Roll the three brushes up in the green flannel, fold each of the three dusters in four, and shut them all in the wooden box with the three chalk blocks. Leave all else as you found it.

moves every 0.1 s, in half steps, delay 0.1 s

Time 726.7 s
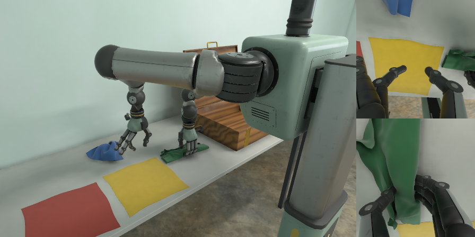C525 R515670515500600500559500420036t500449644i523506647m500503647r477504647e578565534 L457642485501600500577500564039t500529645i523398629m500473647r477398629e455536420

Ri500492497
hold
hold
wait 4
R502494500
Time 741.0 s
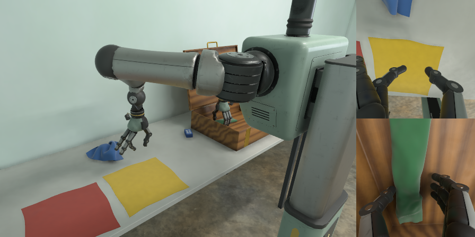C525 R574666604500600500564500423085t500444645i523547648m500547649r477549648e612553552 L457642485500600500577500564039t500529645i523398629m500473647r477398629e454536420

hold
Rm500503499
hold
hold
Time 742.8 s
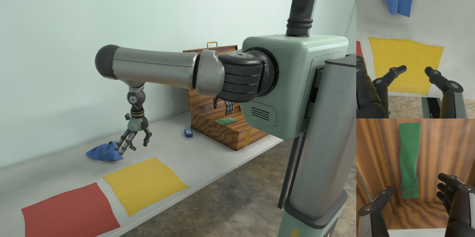C525 R572638600500600500564500423095t500443645i523555646m500555647r477555647e624534554 L457642485500600500577500564039t500529645i523398629m500473647r477398629e454536420

R492432474
R492436476
R496460484
hold
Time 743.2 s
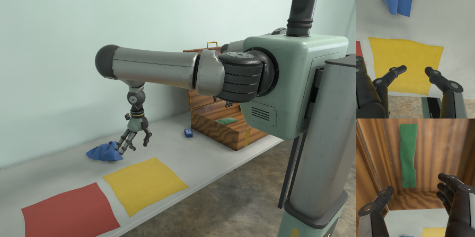C525 R570625595499600500564501423095t500443645i523555646m500555647r477555647e627527554 L457642485500600500577500564039t500529645i523398629m500473647r477398629e454536420

hold
hold
hold
R489496458500514500500t500499500i500501500m500501500r500501500 L498498496
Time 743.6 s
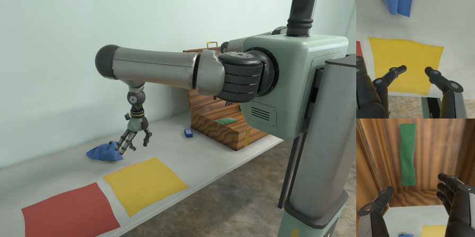C525 R570625595500600500564500423095t500443645i523555646m500555647r477555647e627527554 L457642485500600500577500564039t500529645i523398629m500473647r477398629e454536420

R479496420500528500500e512498500 L494498496
R477498406500534500500t500495500i500505500m500504500r500505500e510500500 L492498496
R475498408500534500500t500498500i500501500m500501500r500502500e500502500 L494500496
R475498410500534500500t500496500i500504500m500504500r500504500e494498500 L494500498
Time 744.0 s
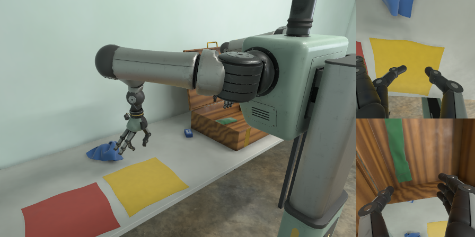C525 R566624582500600500550500413097t500442645i523557646m500557647r477556647e630527554 L456642485500600500577500564039t500529645i523398629m500473647r477398629e454536420

R475498408500534500500t500499500i500501500m500501500r500501500e482486498 L492500498
R477500410498534500500t500496500i500504500m500504500r500504500 L494500498
R475500410498534500500t500499500i500501500m500501500r500501500 L494500496
R473500410498534500500t500496500i500504500m500504500r500504500 L494498496
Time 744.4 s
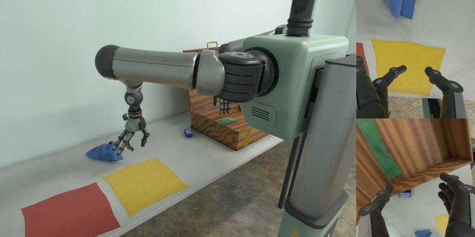C525 R561624563500600501527501404102t500439645i523559647m500559647r477559647e629525554 L454642485500600500577500564039t500529645i523398629m500473647r477398629e454536420

R471500410500534500500t500499500i500501500m500501500r500501500e456488497 L494500498
R469504412500534500500t500495500i500504500m500504500r500504500e448484495 L494500498
R465504414498534500500t500499500i500501500m500501499r500501499e444500495 L494500496
R463508413498534500500t500496500i500504500m500504499r500504499e436512493 L492498498
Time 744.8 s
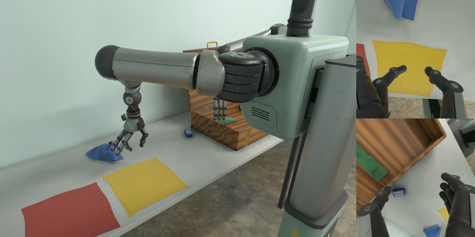C525 R553625542500600501498501400110t500435645i523563647m500563647r477563647e618525553 L452643485500600500577500564039t500529645i523398629m500473647r477398629e454536419

R461508415498532500500t500499500i500501500m500501500r500501500e434514491 L492498498
R461508415498532500500t500496500i500504500m500505500r500504500e428510485 L494500498
R461508417500534500500t500499500i500501500m500501500r500501500e424494479 L494500498
R461508415500534500500t500497500i500503500m500503500r500503500e420494473 L494498498
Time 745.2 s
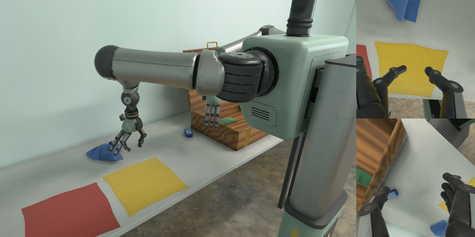C525 R545627526500600500477500403115t500433645i523565647m500565647r477565647e607526551 L450643484501600500577500564039t500529645i523398629m500473647r477398629e454536419

R459506415500534500500t500499500i500501500m500501500r500501500e424508473 L494498498
R461508417500534500500t500496500i500504500m500504500r500504500e426520471 L494500498500502502500
R461510417500534500500t500499500i500501500m500501500r500501500e428522469 L496500498
R461508417498534502500t500496500i500503500m500503500r500503500e429504461 L496498498
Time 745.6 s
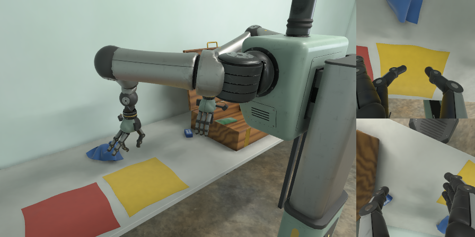C525 R534629505501600501450501413122t500430645i523569647m500569646r477569647e586528543 L448643484500600500577500564039t500529645i523398629m500473647r477398629e454536419

R465508422500532502500t500495500i500504500m500504500r500504500e433492457 L496498498
R479502450500520500500e458496471 L498498498
R496500482e488500492
hold
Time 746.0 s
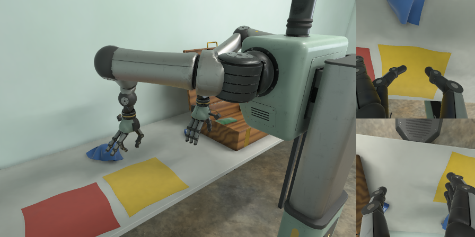C525 R528631492501600501435501424126t500425645i523574646m500574646r477574646e576527536 L447643484500600500577500564039t500529645i523398629m500473647r477398629e454536419

hold
hold
hold
hold
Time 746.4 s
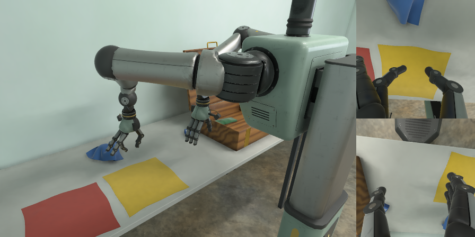C525 R528631492500600500435500424126t500424645i523574646m500574646r477574647e576527537 L448643484500600500577500564039t500529645i523398629m500473647r477398629e454536419

hold
hold
R504500502
hold
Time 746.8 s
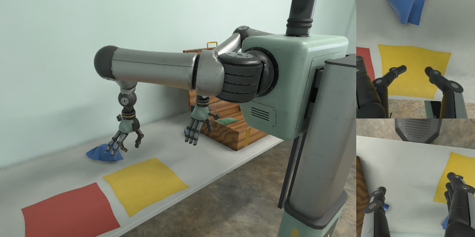C525 R528631492500600500435500424126t500424645i523574646m500574646r477574647e576527537 L447643484500600500577500564039t500529645i523398629m500473647r477398629e454536419

hold
hold
L504498500 B500501500
L508498502 B500502500
L510498504 B500504500
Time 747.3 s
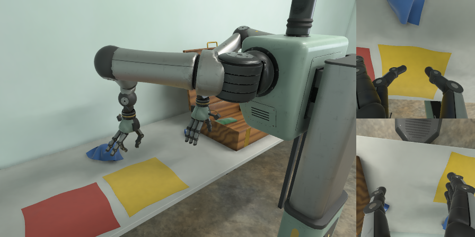C525 R528631492500600500435501424126t500424645i523574646m500574646r477574647e576527537 L447643484500600500577500564039t500529645i523398629m500473647r477398629e454536419

L510498506 B500505500
L510498508 B500506500
L514498508 B500507500
L516498510 B500509500
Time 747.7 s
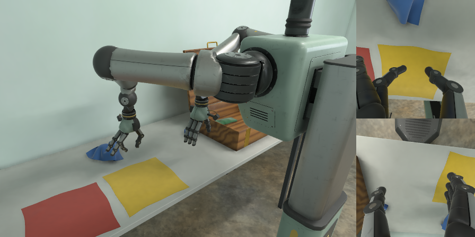C525 R526631491500600500435501424126t500424645i523574646m500574646r477574647e574527535 L447643484500600500577500564039t500529645i523398629m500473647r477398629e453536419

L518498512 B500510500
L518498512 B500510500
L520498512 B500511500
L522496516 B500512500
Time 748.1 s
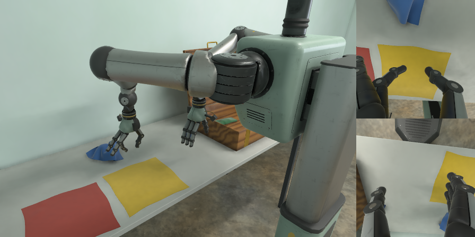C525 R523631488501600500435501424126t500424645i523574646m500574646r477574647e570527532 L448643484500600500577500564039t500529645i523398629m500473647r477398629e450537419

L524498518 B500513500
L524498516 B500514500
L524498516 B500515500
L526498518 B500516500
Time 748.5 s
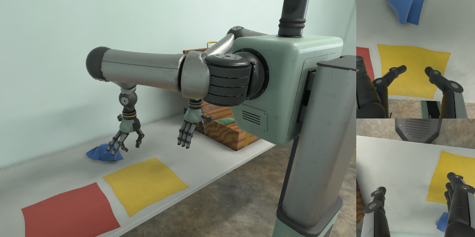C525 R518631485500600500435501424126t500424645i523574646m500574646r477574647e566527528 L448643484500600500577500564039t500529645i523398629m500473647r477398629e447537419

L528498520 B500516501
L528498520 B500516500
L528498520 B501516500
L530498522 B501517500
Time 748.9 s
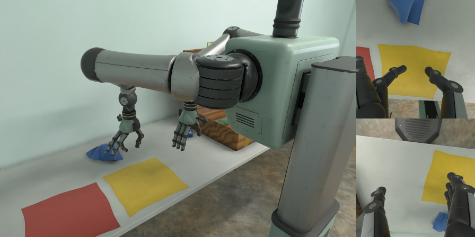C525 R513631480501600500435501424126t500424645i523574646m500574646r477574647e562527525 L448643484500600500577500564039t500529645i523398629m500473647r477398629e445538419

L528498522 B500517500
L528498520 B500517500
L528496518 B500517500
L530498520 B500517500
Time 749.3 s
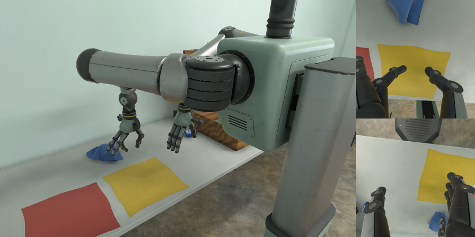C525 R507631475501600500435501424126t500424645i523574646m500574646r477574647e554527519 L448643484500600500577500564039t500529645i523398629m500473647r477398629e440538419

L528498522 B500517500
L528498522 B500516500
L528498520 B500516500
L528498518 B500516501
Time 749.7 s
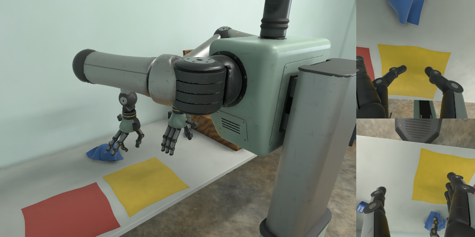C525 R502631471501600500435501424126t500424645i523574646m500574646r477574647e550527516 L448643484500600500577500564039t500529645i523398629m500473647r477398629e439539419

L524498518 B500515500
L522498516 B500514500
L524498516 B500514500
L524498516 B500513500
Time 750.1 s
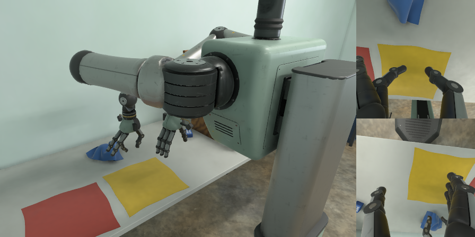C525 R497631467501600500435501424126t500424645i523574646m500574646r477574647e545527511 L448643484500600500577500564039t500529645i523398629m500473647r477398629e437540419

L522498516 B500512500
L520498514 B500511500
L520498512 B501510500
L516498510 B501509500
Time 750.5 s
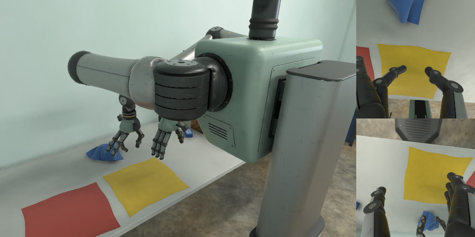C525 R493631463501600500435501424126t500424645i523574646m500574646r477574647e540527507 L448643484500600500577500564039t500529645i523398629m500473647r477398629e435540419

L514498510 B500508500
L512498508 B500507500
L510498504 B500506500
L510498504 B500505500
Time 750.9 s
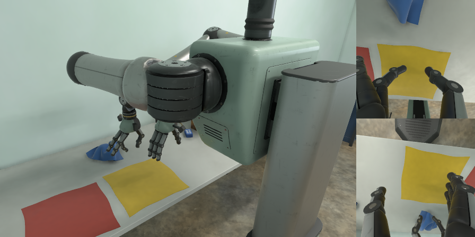C525 R490631461501600500435501424126t500424645i523574646m500574646r477574647e538527505 L448643484500600500577500564039t500529645i523398629m500473647r477398629e434541419

B500503500
L504498500 B500502500
L504498500
hold
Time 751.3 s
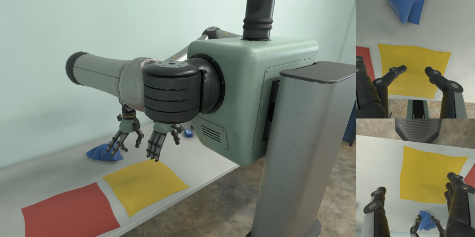C525 R489631461500600500435501424126t500424645i523574646m500574646r477574647e537527505 L447643484500600500577500564039t500529645i523398629m500473647r477398629e434541419

R502498498
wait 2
Ri500502500r500502499
Ri500509496r500510496
Ri500514493r500517491
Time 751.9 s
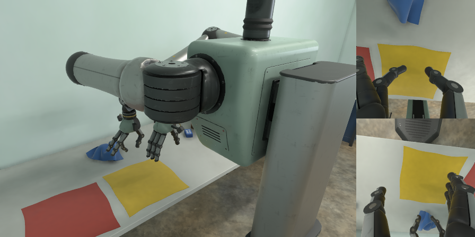C525 R489631461500600500435500424126t500424645i523575646m500574646r477574646e537527505 L448643484500600500577500564039t500529645i523398629m500473647r477398629e434541419

Ri500519489r500524486
Ri500515491r500517489
Ri500513491r500512491
Ri500510492r500506495
